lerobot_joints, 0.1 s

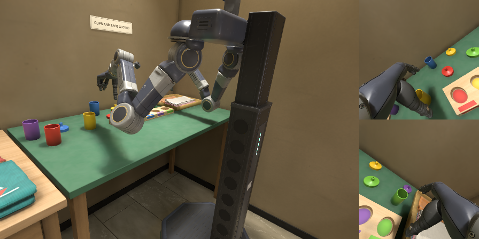R joints 12 30 -14 108 4 -88 5, 554 -201 178, 21 0 -98, 98 0 21, 96, tips 15 -12 123, 24 106 124, 7 106 126, -10 40 66, -21 39 60. L joints 59 45 -61 114 29 -82 23, 521 252 188, 21 0 -98, -98 0 -21, 96, tips 15 12 123, 24 -106 124, 6 -106 125, -9 -41 68, -21 -39 63. Torso joints 575. Base. Camera -380 798 417, 59 -74 -33, -77 -64 7
{"right_j1.pos": 12.5, "right_j2.pos": 29.7, "right_j3.pos": -14.1, "right_j4.pos": 108.3, "right_j5.pos": 4.5, "right_j6.pos": -87.8, "right_j7.pos": 5.2, "right_grip.pos": 100, "right_thumb_x.pos": 15.0, "right_thumb_y.pos": -12.0, "right_thumb_z.pos": 123.0, "right_index_x.pos": 23.8, "right_index_y.pos": 105.9, "right_index_z.pos": 124.3, "right_middle_x.pos": 6.5, "right_middle_y.pos": 106.1, "right_middle_z.pos": 125.6, "right_ring_x.pos": -9.9, "right_ring_y.pos": 39.9, "right_ring_z.pos": 66.3, "right_little_x.pos": -21.2, "right_little_y.pos": 38.5, "right_little_z.pos": 60.2, "left_j1.pos": 59.0, "left_j2.pos": 44.9, "left_j3.pos": -60.9, "left_j4.pos": 114.5, "left_j5.pos": 29.0, "left_j6.pos": -82.3, "left_j7.pos": 23.2, "left_grip.pos": 100, "left_thumb_x.pos": 15.0, "left_thumb_y.pos": 12.3, "left_thumb_z.pos": 122.9, "left_index_x.pos": 24.0, "left_index_y.pos": -106.3, "left_index_z.pos": 124.1, "left_middle_x.pos": 6.3, "left_middle_y.pos": -106.4, "left_middle_z.pos": 125.2, "left_ring_x.pos": -9.4, "left_ring_y.pos": -40.7, "left_ring_z.pos": 68.3, "left_little_x.pos": -21.5, "left_little_y.pos": -38.7, "left_little_z.pos": 62.8, "t1.pos": 575.0, "forward.pos": 0.0, "left.pos": 0.0, "turn_left.pos": 0.0}

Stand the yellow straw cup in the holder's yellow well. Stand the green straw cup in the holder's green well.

{"right_j1.pos": 12.3, "right_j2.pos": 30.2, "right_j3.pos": -14.2, "right_j4.pos": 107.6, "right_j5.pos": 4.5, "right_j6.pos": -87.9, "right_j7.pos": 5.3, "right_grip.pos": 100, "right_thumb_x.pos": 14.9, "right_thumb_y.pos": -7.6, "right_thumb_z.pos": 123.7, "right_index_x.pos": 23.8, "right_index_y.pos": 102.0, "right_index_z.pos": 124.7, "right_middle_x.pos": 6.5, "right_middle_y.pos": 102.7, "right_middle_z.pos": 125.1, "right_ring_x.pos": -9.7, "right_ring_y.pos": 39.8, "right_ring_z.pos": 66.9, "right_little_x.pos": -21.0, "right_little_y.pos": 38.5, "right_little_z.pos": 60.0, "left_j1.pos": 59.0, "left_j2.pos": 45.2, "left_j3.pos": -60.7, "left_j4.pos": 114.0, "left_j5.pos": 29.4, "left_j6.pos": -82.3, "left_j7.pos": 22.9, "left_grip.pos": 100, "left_thumb_x.pos": 14.9, "left_thumb_y.pos": 7.5, "left_thumb_z.pos": 123.6, "left_index_x.pos": 24.0, "left_index_y.pos": -102.2, "left_index_z.pos": 124.7, "left_middle_x.pos": 6.3, "left_middle_y.pos": -102.5, "left_middle_z.pos": 125.2, "left_ring_x.pos": -10.4, "left_ring_y.pos": -40.6, "left_ring_z.pos": 65.8, "left_little_x.pos": -21.5, "left_little_y.pos": -38.9, "left_little_z.pos": 60.4, "t1.pos": 575.0, "forward.pos": 0.0, "left.pos": -0.1, "turn_left.pos": 0.0}
